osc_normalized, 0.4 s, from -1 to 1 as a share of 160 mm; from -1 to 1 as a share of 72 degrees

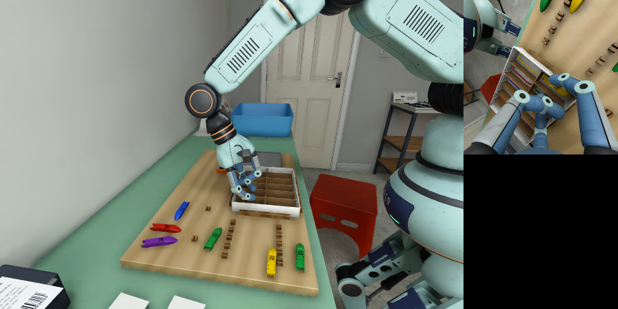R 430 115 886, -48 -2 -88, 88 5 -48, 35, tips 0 27 106, 21 12 147, -21 12 147. Base. Camera 377 592 1181, 21 -90 -39, -97 -22 -2

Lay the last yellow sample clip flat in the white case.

[-0.088, 0.331, 0.111, -0.136, -0.107, -0.310, 0.51, 0.000, 0.000, 0.000, 0.000, 0.000, 0.000, 0.000, 0.000, 0.000, 0.000, 0.000, 0.000]
